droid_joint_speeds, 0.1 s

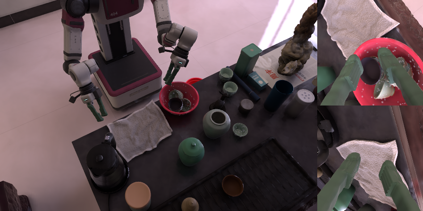R joints 17 26 120 24 -95 -35, 511 -316 89, 62 5 -78, -64 62 -46, 29. L joints 47 -7 100 32 -114 103, 530 12 154, 22 -59 -78, -84 29 -46, 24. Torso joints 370. Camera 1111 -378 1021, -47 28 -84, 50 86 0

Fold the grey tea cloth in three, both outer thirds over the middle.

[0.39, -0.13, -0.43, -0.11, -0.32, 0.50, 0.71, -0.11, 0.29, 0.39, 0.11, 0.00, -0.24, 0.76, 0.000]
